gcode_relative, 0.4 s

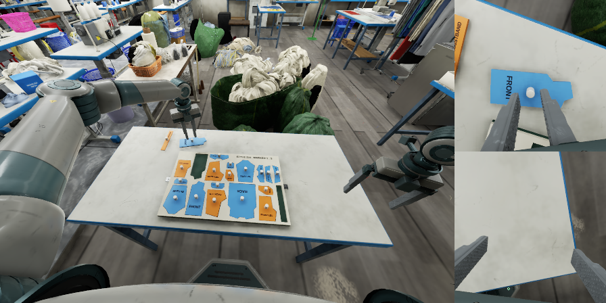R 406 -468 111, 0 0 -100, -36 -93 0, 128. L 731 236 51, 0 0 -100, 47 -88 0, 32. Base. Head 4 49. Camera 133 4 624, 66 4 -75, 7 -100 0

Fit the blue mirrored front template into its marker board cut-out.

T2 G91 G1 X1.0 Y0.1 Z-5.7
